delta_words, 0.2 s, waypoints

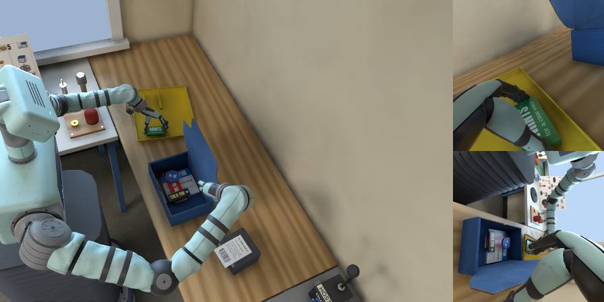R 95 1101 648, 22 88 41, -88 0 48, 81, tips 13 -10 103, 18 89 104, 3 90 105. L -151 1358 1101, 13 88 -45, -98 5 -20, 80, tips 13 8 104, 18 -85 105, 4 -85 105. Base. Camera 1376, 10 80 60, 99 -12 0

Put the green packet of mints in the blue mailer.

R right 0 tipaway 0t500500500i500500500m500500500 L near 1 tipaway 0 close 7t500499500i500501500m500505500 B500501501
